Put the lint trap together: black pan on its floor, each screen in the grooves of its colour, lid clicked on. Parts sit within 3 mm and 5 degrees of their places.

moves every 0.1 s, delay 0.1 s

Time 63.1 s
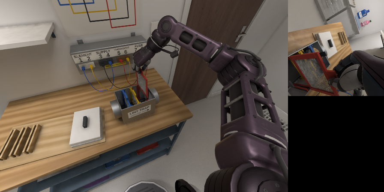C546 R492574361488593535414508450000t514534604i518547604m504546603r492534555l482533550e564547318

R498506501
R497506503
R498508501501500501500
R500510497503500501500
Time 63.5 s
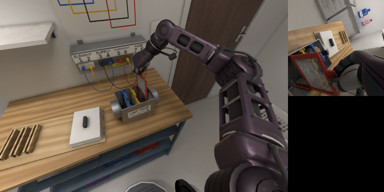C546 R491577363489593535414508450000t514534604i518547604m504546603r492534555l482533550e563549319

R503514492505500502500
R504518489506500503500
R503523490505500503500
R502528493504500502500
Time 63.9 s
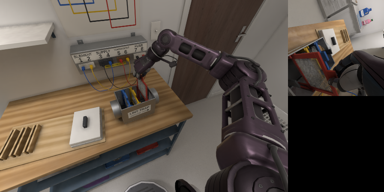C546 R492583361486590541413509451000t514534604i518547604m504546603r492534555l482533550e568552317

R500533496
R499535498e505512496
R499532499
R500525499
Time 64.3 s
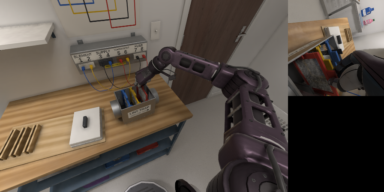C546 R493597359485589544413509451000t514534604i518547604m504546603r492534555l482533550e571558314

R499517498
R499510498
R499504499
R499501499
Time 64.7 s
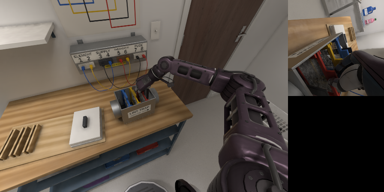C546 R493604359485589544413509451000t514534604i518547604m504546603r492534555l482533550e571560314

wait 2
R499499499t499502499i500496498m500497499
R499498499t501500500i500499500m500499500
R499497499t500498500i500502500m500502500
R499494499t500497500i500505500m500505500
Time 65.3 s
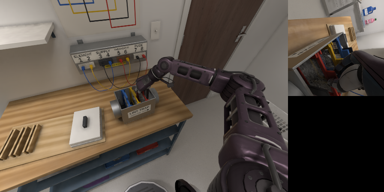C546 R493604359485589544413509451002t514532605i518548604m503546603r492534555l482533550e571560314

R499482498t499488500i500512501m500512501
R497471497t499485500i501512501m501513502
R484468492498501499500t499489500i502507501m501508502
R469474486494503499500m501504501e480487512
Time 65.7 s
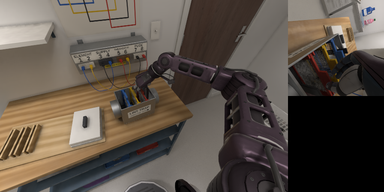C546 R492596359485589544413509451026t513520605i518559605m504558604r492534555l482533550e569557315

R455485480492504498500i501500500e472487515
R449494477491505498500m501501500
R447499476490505498500i500501500
R447501476490505498500
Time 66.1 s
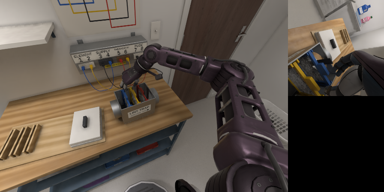C546 R474590350489594534410506456030t513518605i520560605m505560605r492534555l482533550e555553322

R447505476491505498500
R448508476491505498500
R449513477491505498500e455502505
R450518477491505498500
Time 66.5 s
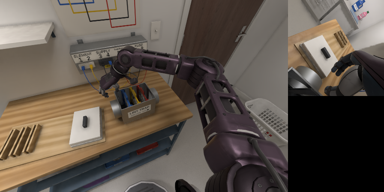C546 R452593341495598520408503462031t513517605i520561605m505561605r492534555l482533550e536553326

R452523478492505499500
R454528479492505499500
R456532480492505499500
R459533481493504499500
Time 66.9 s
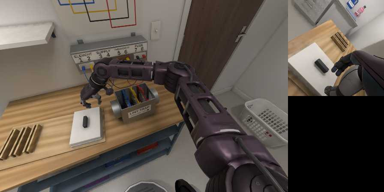C546 R433604332499600508405501468031t513517605i520561605m505561605r492534555l482533550e517560324

R466529484495503499500e465515489
R475523488496502499500
R486513493
R496504497499501501500
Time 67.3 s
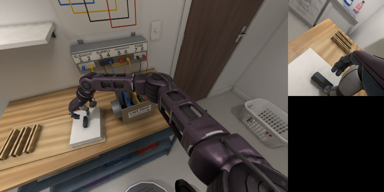C546 R420615326501600500404501472031t513518605i520561605m505561605r492534555l482533550e505565320

R500500499
hold
R500502499t500506500i500495500m500495500
R500512499
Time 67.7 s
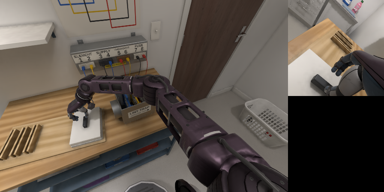C546 R420615326500600499404500473030t513518605i520561605m505560605r492534555l482533550e505566320

R500522500501500500500t500506500i500494500m500495500
R500525500t500505500i500494500m500495500
R500521500t499504500i500494500m500495500
R500514500t499505500i500494500m500495500
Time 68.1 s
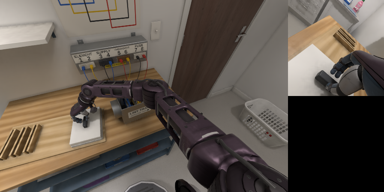C546 R420624326500600500404500473016t513525605i520553606m505554605r492534555l482533550e505571319

R500507499t500501500i500499500m500495500
Rt501505498i500497499m500499499
Rt502512496i499494498m500496498r500500498l500500498
Rt502519493i499491496m499493496
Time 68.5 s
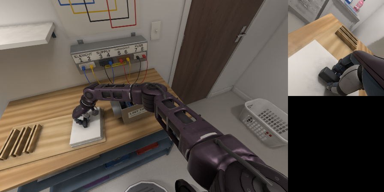C546 R420627327500600500404500473013t513526605i520551606m505551605r492534555l482533550e505572318

Rr500500497l501500498
Ri498490497m499492497l501501498
Ri498490497m500492497r500500498
Rr500500498l500500498
Rr500500498l500500498
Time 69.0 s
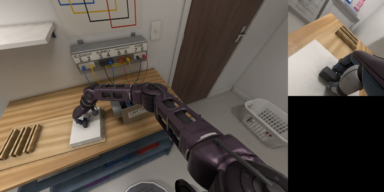C546 R420627327500600500404500473011t512527604i520551606m505551605r492534552l483533547e505572318

R500492499
R500478499r500500498l500500498
R499462499e503476507
R499450498e503469508
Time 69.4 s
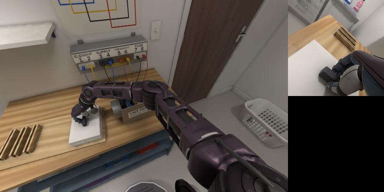C546 R420619326500600500404500473011t512527604i520551606m505551605r492534549l482533544e506567320

R502444499500501500500t503518494r500501498l500501499e504466508
R506443501500504500500
R514448505500509500500
R522456509500514500500
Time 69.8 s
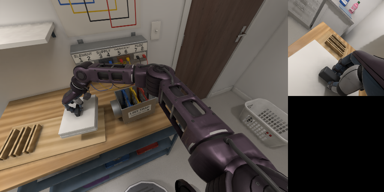C546 R423596328500600501402500479011t513527604i520551606m505551605r492534548l482534543e510554323

R528467512499518500500r499501499l500501499
R530479513499520500500
R530488512500520499500
R530493512500520499500e531486502
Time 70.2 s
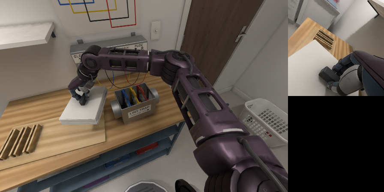C546 R433587332500600500400500503011t513527604i520551606m505551605r491535547l482535543e520547325

R530496512500519500500e529489501
R529498512500519500500e530490499
R529499512500520500500e528493498
R529499512500520499500
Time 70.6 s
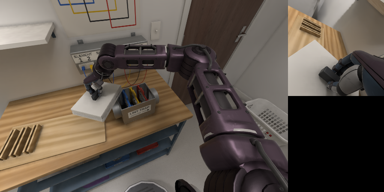C546 R447585339500600500406500534011t513527604i520551606m505551605r491535547l482535542e536542325

R530499512500519499500
R530499512500519500500
R529499512500520500500
R529499512500520499500
